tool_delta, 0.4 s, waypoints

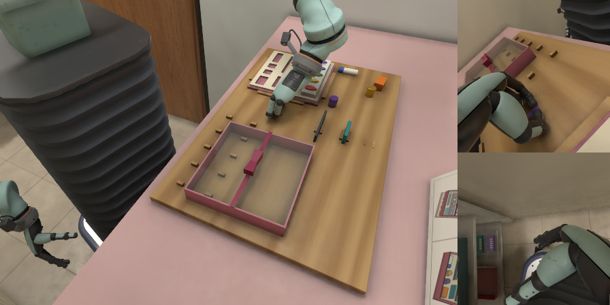R -427 704 312, 88 47 -3, -44 80 -41, 81, tips 13 -10 103, 18 89 104, 3 90 105. L 98 442 521, -14 98 12, 57 -1 82, 1, tips 15 -29 90, 16 -48 91, 6 -37 53. Base. Camera 1255, -2 74 67, 100 2 0

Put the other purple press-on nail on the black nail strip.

R500500500501499499500t500500500i500500500m500500500 L502506502503500486499t501494497i501506497m500500500 B500500500
